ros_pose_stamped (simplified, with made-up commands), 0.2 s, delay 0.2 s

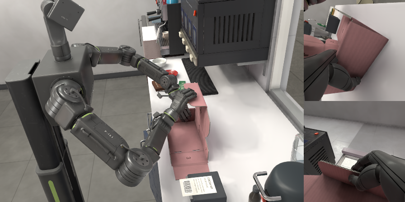R 532 9 1103, 80 58 -14, 15 2 99, 0, tips 15 39 101, 18 49 105, 3 50 105, -11 50 104, -23 49 92. L 523 123 902, 41 -2 -91, 5 100 0, 5, tips 12 -34 103, 18 -52 104, 4 -52 105, -11 -52 102, -23 -54 91. Base. Camera 315 -1042 1725, 4 86 -51, 99 -10 -8
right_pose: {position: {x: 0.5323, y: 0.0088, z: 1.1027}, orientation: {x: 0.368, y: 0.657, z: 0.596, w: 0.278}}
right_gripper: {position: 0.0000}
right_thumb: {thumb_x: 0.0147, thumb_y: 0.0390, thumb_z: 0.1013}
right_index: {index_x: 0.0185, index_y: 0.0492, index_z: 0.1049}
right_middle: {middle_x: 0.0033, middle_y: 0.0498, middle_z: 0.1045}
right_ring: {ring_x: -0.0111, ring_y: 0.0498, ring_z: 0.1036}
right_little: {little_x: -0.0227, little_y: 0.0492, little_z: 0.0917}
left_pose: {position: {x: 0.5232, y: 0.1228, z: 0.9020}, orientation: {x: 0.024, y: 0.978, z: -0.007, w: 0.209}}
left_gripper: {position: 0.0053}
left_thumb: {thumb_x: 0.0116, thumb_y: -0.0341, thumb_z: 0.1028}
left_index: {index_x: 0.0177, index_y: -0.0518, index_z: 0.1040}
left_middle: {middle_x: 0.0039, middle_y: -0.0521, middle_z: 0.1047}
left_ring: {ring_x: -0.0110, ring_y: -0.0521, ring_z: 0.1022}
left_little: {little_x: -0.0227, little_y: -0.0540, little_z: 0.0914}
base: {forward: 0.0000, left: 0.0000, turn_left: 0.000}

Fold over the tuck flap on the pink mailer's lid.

right_pose: {position: {x: 0.5353, y: 0.0061, z: 1.0917}, orientation: {x: 0.372, y: 0.659, z: 0.594, w: 0.273}}
right_thumb: {thumb_x: 0.0140, thumb_y: 0.0426, thumb_z: 0.1001}
right_index: {index_x: 0.0185, index_y: 0.0459, index_z: 0.1040}
right_middle: {middle_x: 0.0032, middle_y: 0.0474, middle_z: 0.1043}
right_ring: {ring_x: -0.0107, ring_y: 0.0483, ring_z: 0.1033}
right_little: {little_x: -0.0226, little_y: 0.0484, little_z: 0.0918}
left_pose: {position: {x: 0.5241, y: 0.1249, z: 0.8905}, orientation: {x: 0.028, y: 0.977, z: -0.008, w: 0.213}}
left_gripper: {position: 0.0000}
left_thumb: {thumb_x: 0.0139, thumb_y: -0.0437, thumb_z: 0.0996}
left_index: {index_x: 0.0174, index_y: -0.0483, index_z: 0.1030}
left_middle: {middle_x: 0.0039, middle_y: -0.0492, middle_z: 0.1037}
left_ring: {ring_x: -0.0103, ring_y: -0.0500, ring_z: 0.1020}
left_little: {little_x: -0.0226, little_y: -0.0540, little_z: 0.0914}
base: {forward: -0.0001, left: -0.0001, turn_left: 0.000}
